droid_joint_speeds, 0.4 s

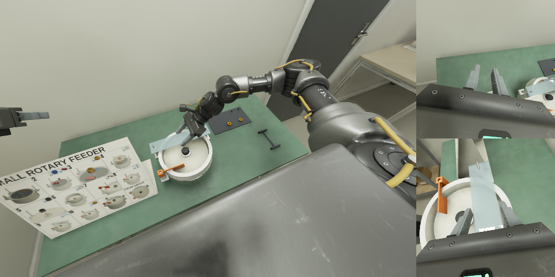R joints 78 38 -96 108 -37 5 -114, 486 -56 960, 0 72 -69, 100 0 0, 62. L joints 118 64 -108 119 -50 -12 -59, 589 329 1168, 67 -28 -68, -39 -92 0, 27. Torso joints 794. Base. Camera 115 -28 1477, 51 -22 -83, -40 -92 0

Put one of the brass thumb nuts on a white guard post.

[0.06, 0.01, 0.03, 0.05, -0.05, 0.00, 0.09, 0.36, 0.00, 0.00, 0.00, 0.00, 0.00, 0.00, 0.00, 0.76, 0.000, 0.000, 0.000, 0.000]
